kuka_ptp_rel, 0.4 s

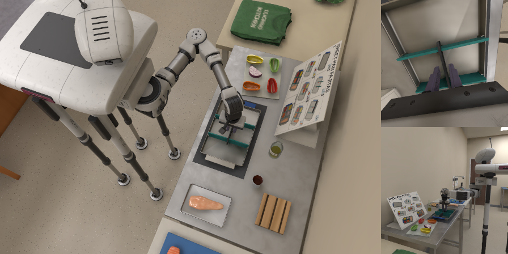R joints -83 94 90 134 87 87 39, 574 97 56, 0 -1 -100, -100 -1 0, 22. Torso joints 651. Base. Camera 722 -508 1361, -23 38 -90, 93 37 -8

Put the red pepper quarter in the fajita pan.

PTP_REL {A1 -3.54, A2 2.55, A3 -5.03, A4 -9.65, A5 -5.57, A6 3.67, A7 8.19}
GRIP(61.8)
